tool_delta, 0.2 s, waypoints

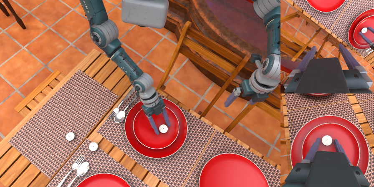R 92 882 257, 35 79 -50, -82 0 -58, 48. L 345 695 291, 0 100 0, -100 0 -10, 80. Camera 1636, 0 91 42, 100 0 0

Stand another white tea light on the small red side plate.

R514512475498500502500 L500500500
